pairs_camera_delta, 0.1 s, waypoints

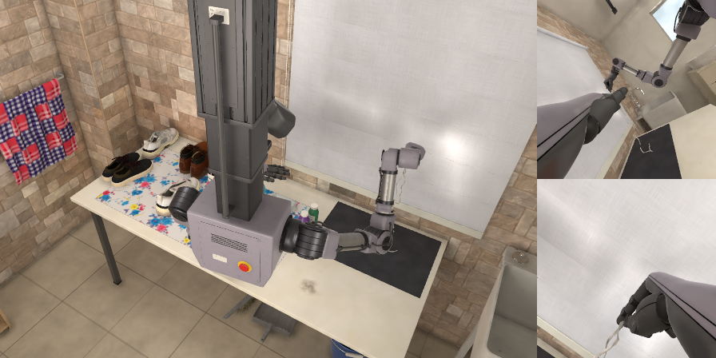R 556 -72 1768, 11 47 88, 45 -81 38, 0, tips 10 48 122, 20 42 123, 5 45 63, -12 43 56, -28 40 51. L 10 37 1897, 58 74 34, -78 36 52, 28, tips 56 -104 74, 30 -140 101, 5 -153 102, -20 -145 97, -44 -122 86. Base. Camera 2333, 2 -77 -64

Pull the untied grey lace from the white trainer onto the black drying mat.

R: position x=-10 y=+36 z=+37 rotation rx=-2.6 ry=-1.9 rz=+1.0 thumb thumb_x=+6 thumb_y=+12 thumb_z=-5 index index_x=-1 index_y=-12 index_z=-6 ring ring_x=+0 ring_y=-1 ring_z=+1 little little_x=+0 little_y=+0 little_z=+0 | L: position x=+0 y=+1 z=+0 grip=+1 thumb thumb_x=-1 thumb_y=+0 thumb_z=+0 index index_x=+0 index_y=-3 index_z=-4 middle middle_x=+0 middle_y=+0 middle_z=+0 ring ring_x=+0 ring_y=+0 ring_z=+0 little little_x=+0 little_y=+0 little_z=-1 | base forward=+0 left=+0 turn_left=+0.0
